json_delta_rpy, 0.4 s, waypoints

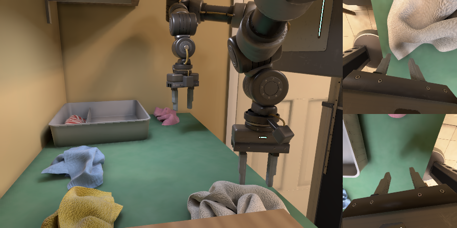R 430 -204 112, 0 0 -100, -93 -36 0, 51. L 350 209 29, 0 0 -100, 97 -26 0, 48. Base. Camera 617 674 301, -16 -96 -24, -99 16 0

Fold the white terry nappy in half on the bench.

{"right": {"position": {"x": 0.3, "y": 0.0, "z": 0.5}, "rotation": {"roll": 0.0, "pitch": -0.1, "yaw": 0.1}}, "left": {"position": {"x": -2.0, "y": 1.8, "z": -20.0}, "rotation": {"roll": 0.0, "pitch": -0.1, "yaw": -0.1}}}
